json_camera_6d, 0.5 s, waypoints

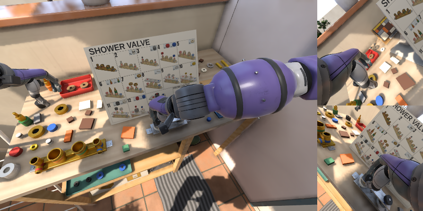R 0 57 495, 0 63 78, -61 -62 50, 18, tips 13 30 124, 24 63 125, 6 64 126, -10 40 62. L -378 -35 467, 0 62 78, 1 78 -62, 52, tips 15 -13 124, 23 -80 125, 6 -80 126, -10 -40 66. Base. Head 0 52. Camera 487, 0 -62 -78
{"right": {"position": [0.000, 0.057, 0.495], "rotation": [-0.794, 0.475, -0.380, -0.608, -0.620, 0.497], "gripper": 0.018, "thumb": [0.013, 0.030, 0.124], "index": [0.024, 0.063, 0.125], "middle": [0.006, 0.064, 0.126], "ring": [-0.010, 0.040, 0.062]}, "left": {"position": [-0.378, -0.035, 0.467], "rotation": [1.000, -0.005, 0.007, 0.008, 0.783, -0.622], "gripper": 0.052, "thumb": [0.015, -0.013, 0.124], "index": [0.023, -0.080, 0.125], "middle": [0.006, -0.080, 0.126], "ring": [-0.010, -0.040, 0.066]}, "base": [0.000, 0.000, 0.000], "head": [0.001, 0.902]}

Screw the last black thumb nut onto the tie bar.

{"right": {"position": [0.000, 0.056, 0.496], "rotation": [-0.996, 0.075, -0.057, -0.094, -0.780, 0.618], "gripper": 0.002, "thumb": [0.019, 0.056, 0.115], "index": [0.022, 0.051, 0.122], "middle": [0.006, 0.049, 0.120], "ring": [-0.010, 0.042, 0.057]}, "left": {"position": [-0.378, -0.035, 0.467], "rotation": [1.000, -0.005, 0.007, 0.008, 0.783, -0.622], "gripper": 0.052, "thumb": [0.014, -0.013, 0.124], "index": [0.023, -0.080, 0.125], "middle": [0.006, -0.080, 0.126], "ring": [-0.010, -0.040, 0.066]}, "base": [0.000, 0.000, 0.000], "head": [0.000, 0.902]}
